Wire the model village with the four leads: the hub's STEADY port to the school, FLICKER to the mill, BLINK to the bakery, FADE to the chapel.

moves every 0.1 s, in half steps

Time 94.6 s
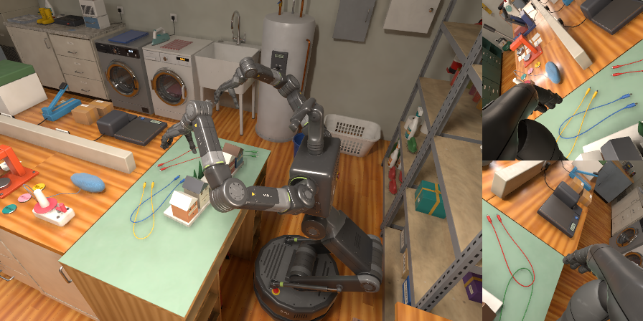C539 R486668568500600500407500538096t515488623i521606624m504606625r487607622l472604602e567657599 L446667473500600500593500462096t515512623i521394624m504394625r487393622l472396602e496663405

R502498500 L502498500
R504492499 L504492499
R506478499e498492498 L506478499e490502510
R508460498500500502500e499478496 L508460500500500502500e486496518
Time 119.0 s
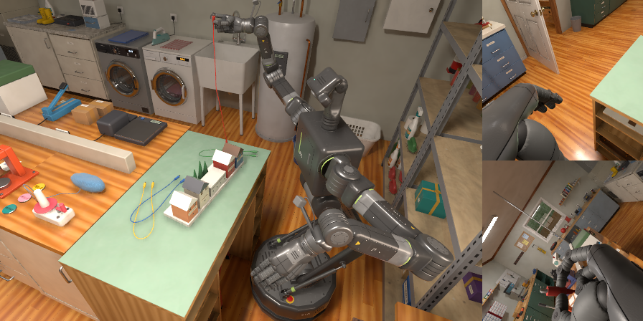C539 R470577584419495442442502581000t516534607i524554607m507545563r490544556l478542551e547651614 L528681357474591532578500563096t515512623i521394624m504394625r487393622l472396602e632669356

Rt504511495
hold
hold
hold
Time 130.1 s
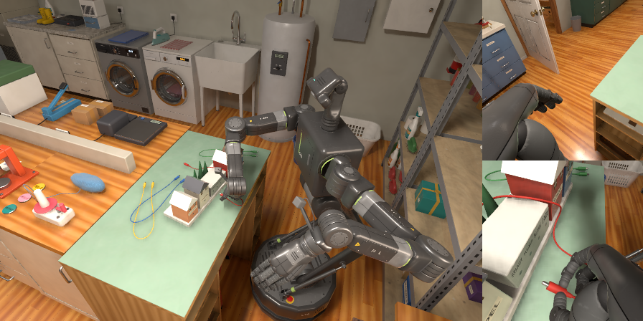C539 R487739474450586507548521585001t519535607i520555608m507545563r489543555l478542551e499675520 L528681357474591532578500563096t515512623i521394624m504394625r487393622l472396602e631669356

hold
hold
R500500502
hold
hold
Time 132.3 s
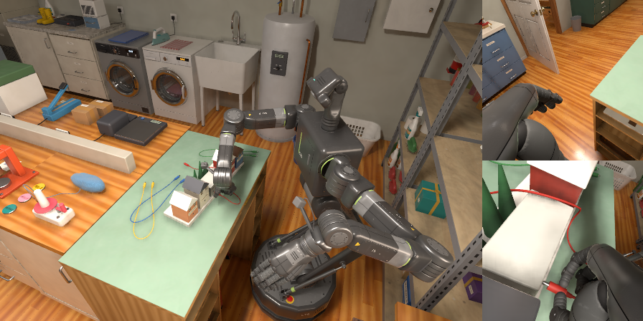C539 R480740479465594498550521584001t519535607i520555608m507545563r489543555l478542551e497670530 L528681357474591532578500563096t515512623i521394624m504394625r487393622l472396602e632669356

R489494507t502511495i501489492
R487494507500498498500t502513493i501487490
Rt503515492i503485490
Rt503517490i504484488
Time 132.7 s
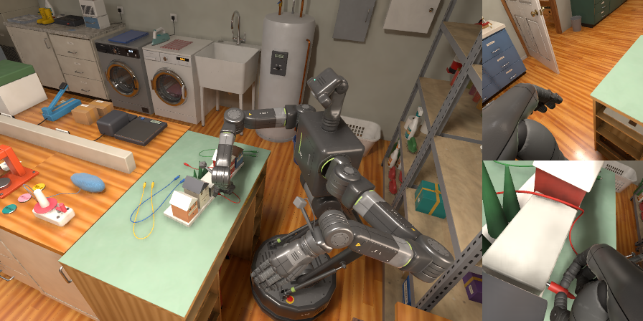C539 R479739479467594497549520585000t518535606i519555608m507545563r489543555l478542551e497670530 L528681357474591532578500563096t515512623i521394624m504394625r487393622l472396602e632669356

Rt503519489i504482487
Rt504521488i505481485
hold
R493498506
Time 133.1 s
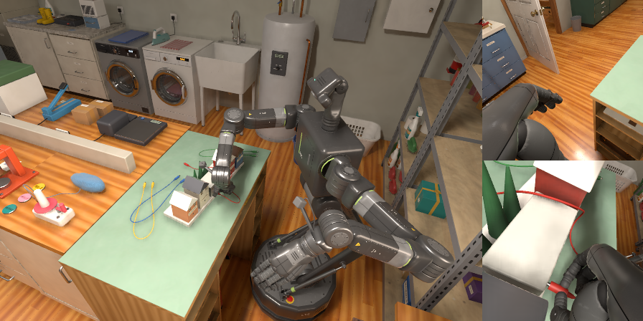C539 R479739479467594497549520585000t518535606i519555608m507545563r489543555l478542551e497670530 L528681357474591532578500563096t515512623i521394624m504394625r487393622l472396602e632669356

R490498509
R486500509
R482500510
R482500510
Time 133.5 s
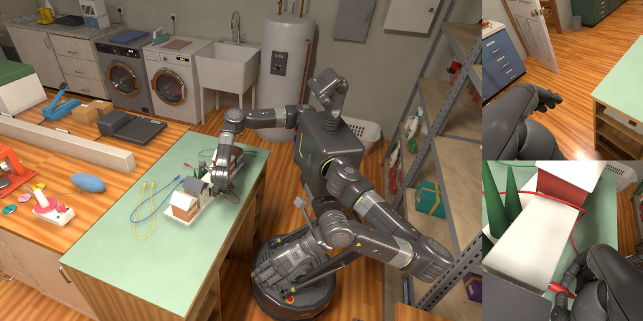C539 R479739480467594496548520585000t518536606i519556608m507545563r489543555l478542551e496670530 L528681357474591532578500563096t515512623i521394624m504394625r487393622l472396602e632669356

R480498513
R478498513
R480500513
hold
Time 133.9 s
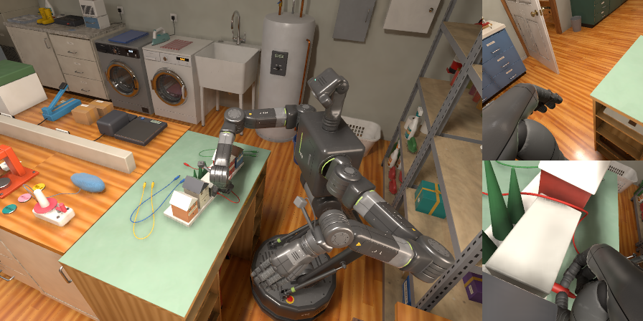C539 R478739480467594496548520585000t517536606i519556608m507545563r489543555l478542551e496670531 L528681357474591532578500563096t515512623i521394624m504394625r487393622l472396602e631669356

hold
hold
R489500507
R497500505t503520487
R505500503
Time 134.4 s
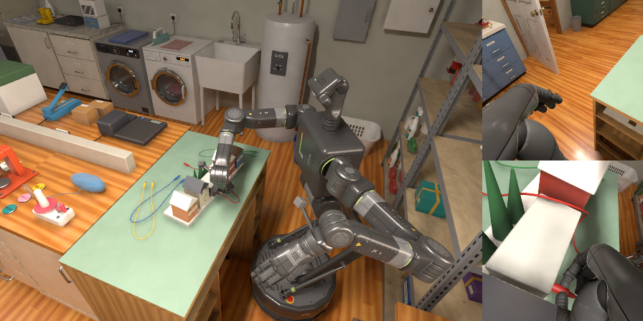C539 R478739480466594497548520585000t517536606i519556608m507545563r489543555l478542551e496670531 L528681357474591532578500563096t515512623i521394624m504394625r487393622l472396602e631669356

R509500502
R511500502
hold
hold
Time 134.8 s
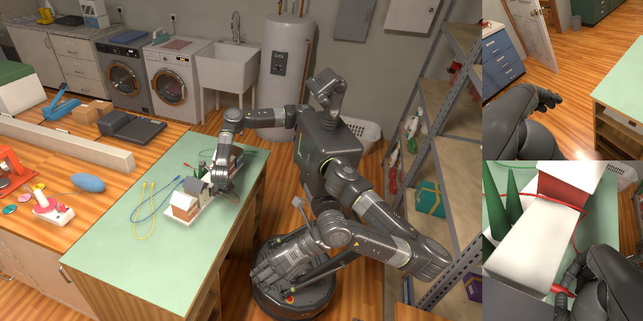C539 R478739481466594497549520585000t518535606i519555608m507545563r489543555l478542551e496669531 L527681357474591532578500563096t515512623i521394624m504394625r487393622l472396602e631669356

hold
hold
R502498502t501511494i502489494
R498500502t500499500i500499500
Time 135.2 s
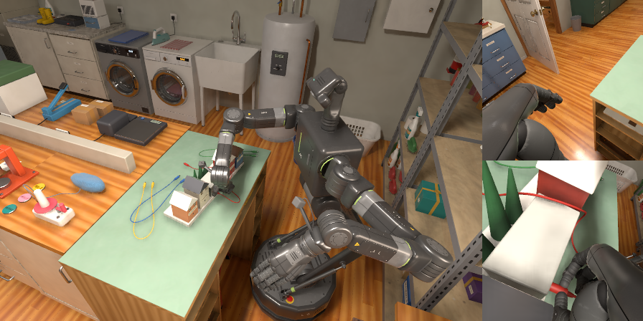C539 R478739480467594497549520585000t518535606i519555608m507545563r489543555l478542551e496670531 L527681357474591532578500563096t515512623i521394624m504394625r487393622l472396602e632669356

R497498503i500501500
Rt500498500i498501499
Rt500498500i499502499
R498496502t500497500i499502499
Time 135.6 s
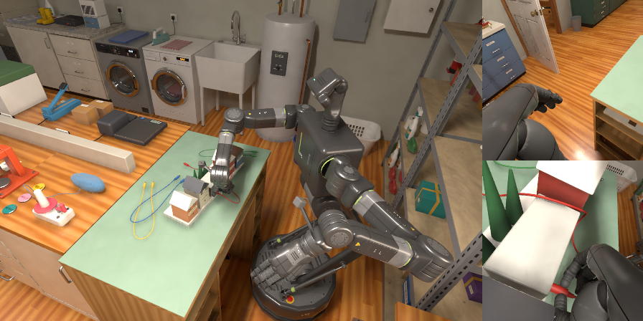C539 R478739481467594497549520585004t518533606i519558608m507545563r489543555l478542551e496670531 L528681357474591532578500563096t515512623i521394624m504394625r487393622l472396602e632669356

R503490503t500495500i499507500m500499504r500498504l500498503
R509482502t500497500i499506500m500498507r500499503l500499503
R518472498t500499500m500498507r500498506l500499503e501472494
R527464494t500501500i500501500m500500506r500499503l501498504e502458489
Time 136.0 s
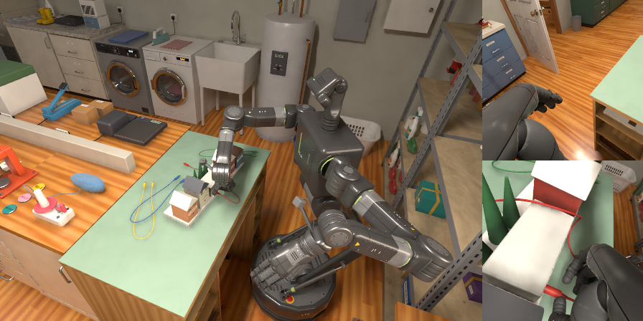C539 R480736480466594497549520585009t518529606i518564608m507543569r490542559l478541554e496667531 L527681357474591532578500563096t515512623i521394624m504394625r487393622l472396602e632669356

R541452489m499500505e504448489
R550440487502500500500r501498503l501499503e508436482
R547422483508500500500r501498503l501500503e516420462 Le502498502
R535408482517500502500r500499503e525416447
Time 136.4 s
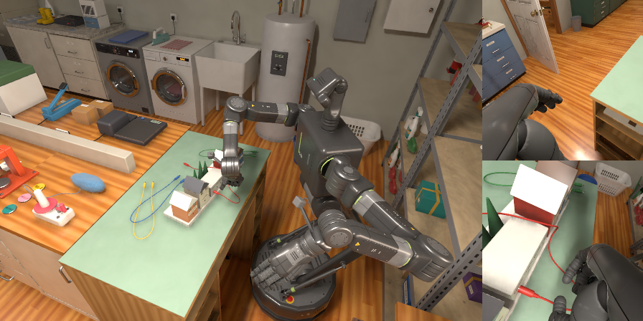C539 R489722477466594500548517586009t518530606i518564608m506543574r490539564l479539558e498654527 L527681357474591532578500563096t515512623i521394624m504394625r487393622l472396602e632669356

R524396478525500502500e526442441
R512392481529500502500r500501501l500500501e529450438
R507406484525500501500r500501501e537438438
R502434491519500502500r500501501e542432449
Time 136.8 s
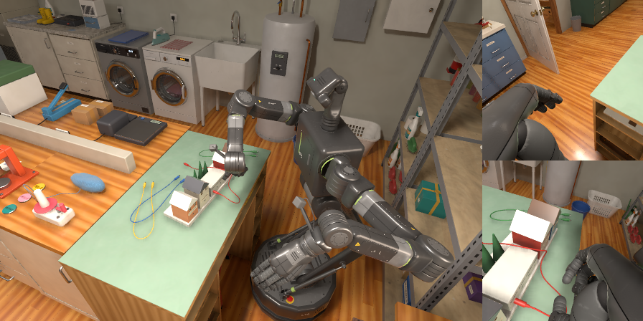C539 R492704474465592515548504588009t518530606i518564608m506543574r490540565l479539560e504641516 L527681357474591532578500563096t515512623i521394624m504394625r487393622l472396602e632669356

R502464498e527460467
Re511486485
hold
R498500502500500500500
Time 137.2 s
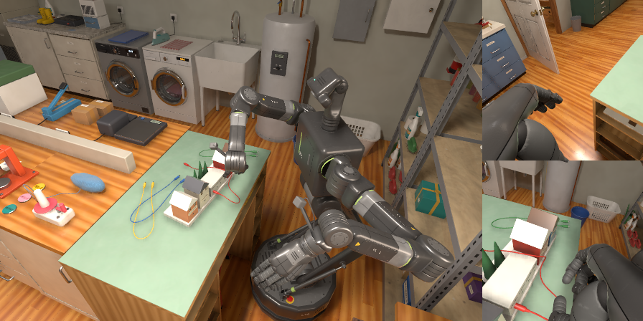C539 R492699473464591519548501588008t518530606i518564608m506543574r490540566l479539560e508635513 L528681357474591532578500563096t515512623i521394624m504394625r487393622l472396602e632669356

hold
B497498505
B489493519
B478485538
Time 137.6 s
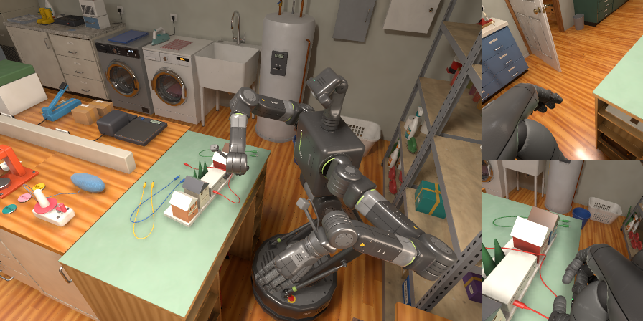C539 R494700471464591518545500589008t518530606i518564608m506543574r490540566l479539560e508635512 L533682356474591531576499565096t515512623i521394624m504394625r487393622l472396602e636669358

R508494508500500500500 B469478552
B466476557
B469478552
B478484539
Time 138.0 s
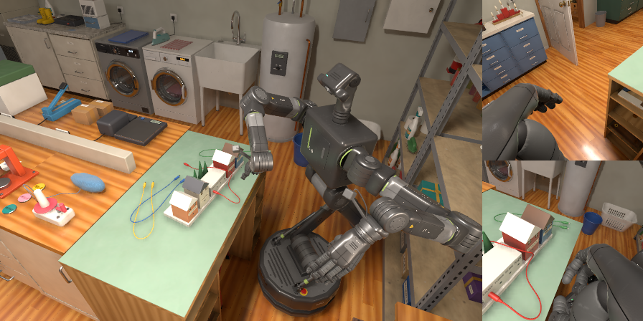C539 R511698471461591512531501595008t518530606i518564608m506543574r490540566l479539560e516635511 L568680363468591526565501576096t515512623i521394624m504394625r487393622l472396602e666669378

B489492519
hold
hold
hold
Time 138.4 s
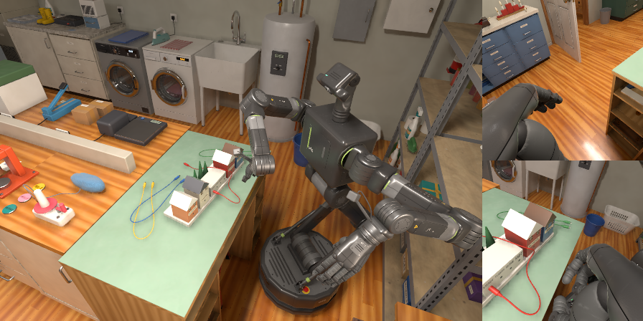C539 R510700468461591512529499596008t518530606i518564608m506543574r490540566l479539560e518636510 L568682361469591526564500577096t515512623i521394624m504394625r487393622l472396602e671668382

hold
hold
hold
hold
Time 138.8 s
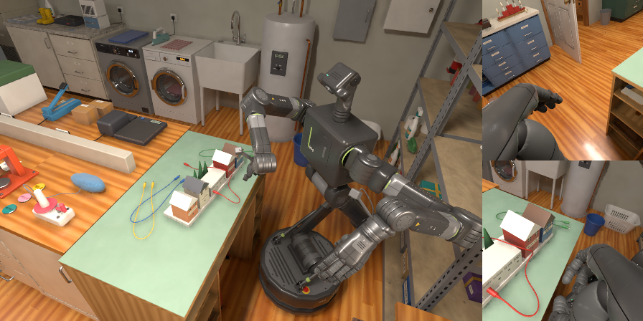C539 R511699469461591512529500596008t518530606i518564608m506543574r490540566l479539560e518635510 L570681362468591526563500577096t515512623i521394624m504394625r487393622l472396602e671669383

hold
hold
hold
Re508492492
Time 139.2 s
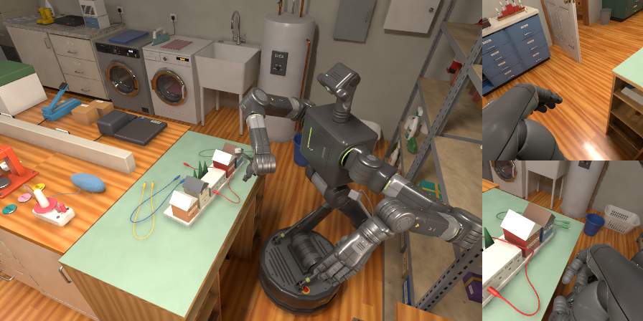C539 R511699469461591512529500596008t518530606i518564608m506543574r490540566l479539560e518635510 L569681362468591526563500577096t515512623i521394624m504394625r487393622l472396602e671669383

Re521474491
Re533460484
Re540456485
Re537464483
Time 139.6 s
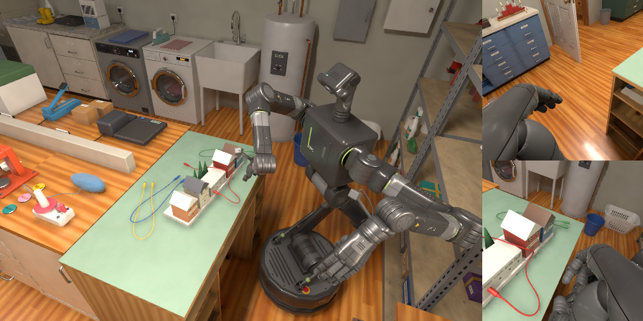C539 R511699469461591512529500596008t518530606i518564608m506543574r490540566l479539560e523628508 L569681362468591526564500577096t515512623i521394624m504394625r487393622l472396602e671668383

hold
hold
hold
R490498510t500498500i500502500
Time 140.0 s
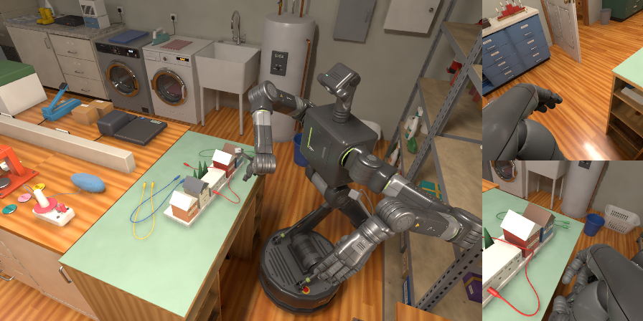C539 R511699469461591512529500596009t518530606i518564608m506543574r490540566l479539560e526626507 L569681362468591526564500577096t515512623i521394624m504394625r487393622l472396602e671669383

R480496521500502500500e483506516
R461494538500506500500e461516538
R446494551500508500500e446528553
R429496567500508502500e445528566
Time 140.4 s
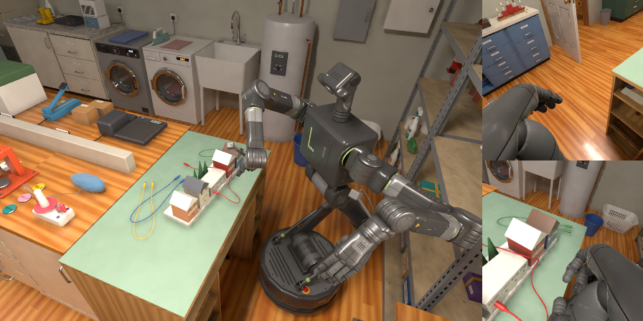C539 R503698477462591514533500594011t518528606i518566608m506543574r490540566l479539560e519628515 L569681362468591526564500577096t515512623i521394624m504394625r487393622l472396602e671668383

R421498575500510502500
R415498579501510504500
R416498581501510504500
R418500580500510502500
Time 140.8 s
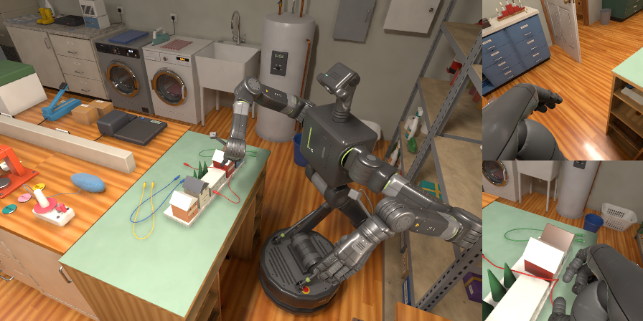C539 R486698493461591516539500592011t518528606i518566608m506543574r490540566l479539560e511631529 L569681362468591526564500577096t515512623i521394624m504394625r487393622l472396602e671669383

R418500580500512502500
R418500580502512502500
R416500581503510503500
R416498581503510503500
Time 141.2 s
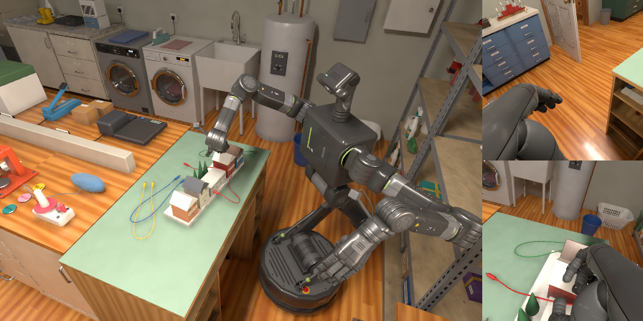C539 R469698509461590520547500588011t518528606i518566608m506543574r490540566l479539560e508633540 L569681362468591526564500577096t515512623i521394624m504394625r487393622l472396602e671669383

R417498578501510504500e493506532
R417500578500510502500
R419500578501510504500
R423508575500510502500
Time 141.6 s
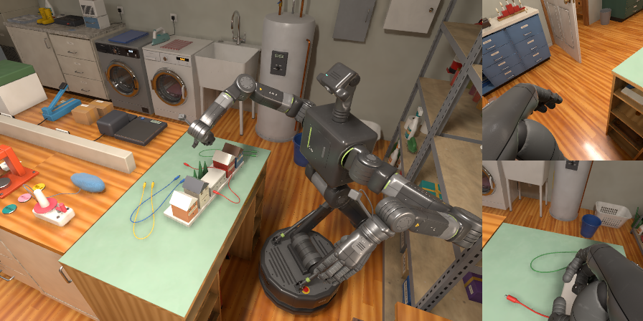C539 R453698525462589524553500585011t518528606i518566608m506543574r490540566l479539560e506636546 L569681362468591526563500577096t515512623i521394624m504394625r487393622l472396602e672669383

R429518567500510502500
R445538554502508502500
R460558540
R472574529500502502500
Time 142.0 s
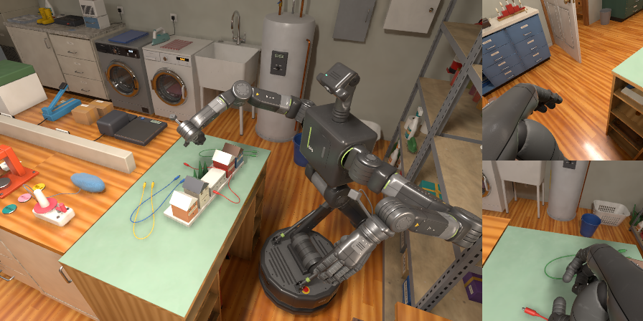C539 R442708535463589527557499582011t518528606i518566608m506543574r490540566l479539560e503644547 L569681362468591526563500577096t515512623i521394624m504394625r487393622l472396602e672669383

R478584521
R482588519500502502500
R483590516500502502500e488570494
R485582516e489572498
